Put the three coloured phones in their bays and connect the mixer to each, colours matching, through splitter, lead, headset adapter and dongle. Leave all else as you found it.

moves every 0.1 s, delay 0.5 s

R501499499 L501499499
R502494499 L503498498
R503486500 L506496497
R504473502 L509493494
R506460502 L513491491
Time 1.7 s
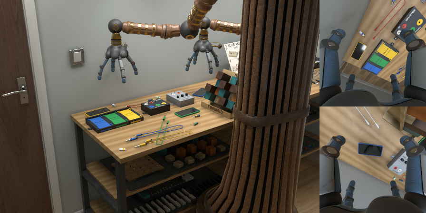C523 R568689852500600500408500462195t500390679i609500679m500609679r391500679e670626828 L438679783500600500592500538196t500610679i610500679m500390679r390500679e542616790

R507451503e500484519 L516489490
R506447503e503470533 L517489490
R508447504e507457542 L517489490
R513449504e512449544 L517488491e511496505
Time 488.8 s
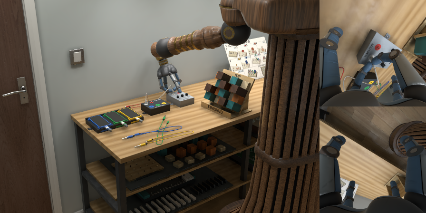C523 R722666810500600500407500462195t500390679i609500679m500609679r391500679e800606742 L520721823529592475590482540003t500510662i616500677m501487663r385500677e507629740

Lt499478480
Lt499478480
Lt499479480
Lt499479480m503535463
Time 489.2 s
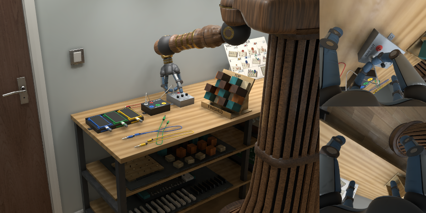C523 R721666810500600500407500462195t500390679i609500679m500609679r391500679e800605742 L520721823516594470591498541003t500510662i616500677m501487663r385500677e510627743

Lt499479480
Lt499478480
Lt499478480
Lt499479480
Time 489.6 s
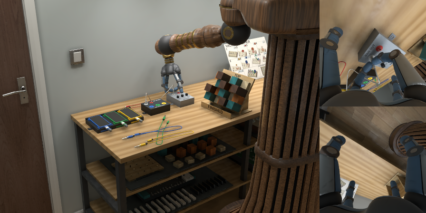C523 R721666810500600500407500462195t500390679i609500679m500609679r391500679e800605742 L521721823514594470591500541003t500510662i616500677m501487663r385500677e510626744

Lt499479480
L499501498501500498500t498479480
L499498498502500496500t498478480
L498497497504500491500t498478479
L497498496506500486500t498478479
L497499496506500484500t498478478m503535462e495508490
L497500497506500485500t498478479
L499502498504500491500t498478479
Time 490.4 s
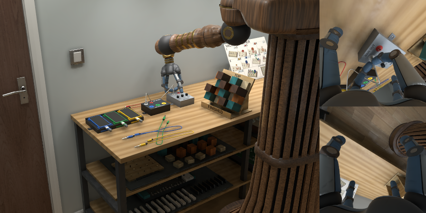C523 R721666810500600500407500462195t500390679i609500679m500609679r391500679e800606742 L521721823515594470591499541003t500510662i616500677m501487663r385500677e510626743

L499503498t498478479
L500501499500500499500t498478479
Lt498478478
Lt498478478
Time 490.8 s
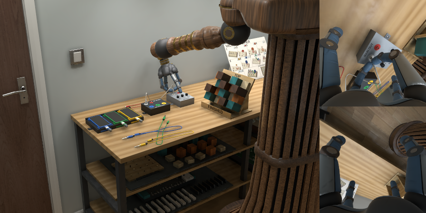C523 R721666810500600500407500462195t500390679i609500679m500609679r391500679e800605742 L520721823532592476589480540003t500510663i616500677m501488663r385500677e506629738

Lt498478479
Lt498478479
Lt498478479
Lt498478479
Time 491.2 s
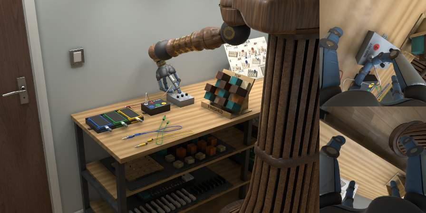C523 R721666810500600500407500462195t500390679i609500679m500609679r391500679e800605742 L520721823539590479587471539003t500510663i616500677m501488663r385500677e505631737

Lt498478479
Lt498478479
L499501498t498478479m504535462
L497501498t498478479
L497501497t498478479
L496501497t498478478
Lt498478479
Lt498478479
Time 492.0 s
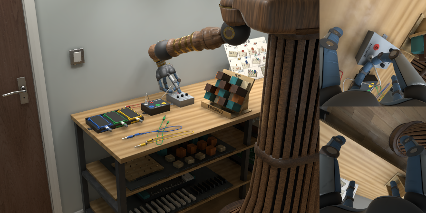C523 R721666810500600500407500462195t500390679i609500679m500609679r391500679e800605742 L520721823540589479587470539003t500510663i616500677m501488663r385500677e506631737

Lt498478479
Lt498478479
Lt498478479
Lt498478479
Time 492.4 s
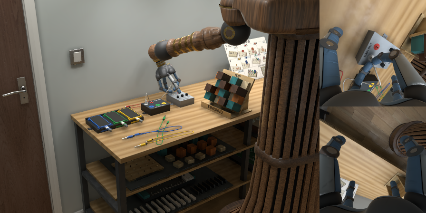C523 R722666810500600500407500462195t500390679i609500679m500609679r391500679e800605742 L520721822540589479587470539003t500510663i616500677m501488664r385500677e505631737

Lt498478479
Lt498478479
Lt498478479
L496501498t498478479
L495501497t498478479
Lt498478478
Lt498478478
Lt498478478
Lt498478478
